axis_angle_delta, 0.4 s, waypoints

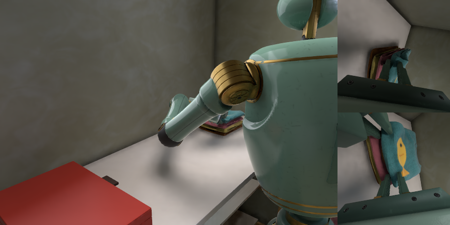R 540 52 863, 57 -49 -67, 37 -58 73, 20. L 634 114 862, 47 -73 -49, 26 -42 87, 20. Base. Camera -583 594 1312, 92 -23 -32, -25 -97 -3

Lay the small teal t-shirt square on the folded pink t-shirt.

right position: -0.5 0.7 0.2; rotation: 0.83 0.56 -0.01 3.7
left position: -0.5 0.8 0.3; rotation: 0.85 0.53 0.00 3.6
base: 0.0 0.0 0.0
